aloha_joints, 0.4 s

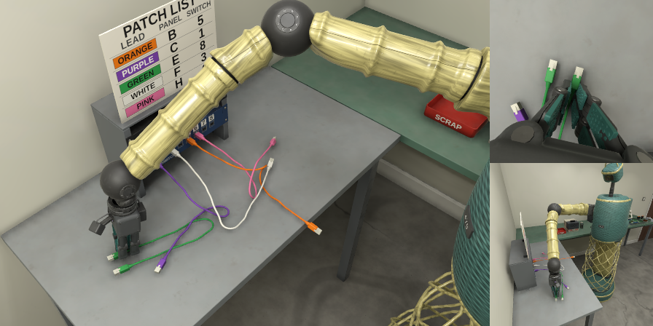R joints 102 11 45 69 -59 -49 5, 924 -10 24, 10 9 -99, 62 -78 -1, 12. Torso joints 719. Base. Camera 496 615 1029, 14 -68 -72, -98 -18 -2
[1.778, 0.190, 0.791, 1.196, -1.036, -0.863, 0.090, 0.11, 0.719, 0.000, 0.000, 0.000]

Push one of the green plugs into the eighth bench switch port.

[1.866, 0.230, 0.791, 1.274, -1.018, -0.890, 0.107, 0.00, 0.719, 0.000, 0.000, 0.000]
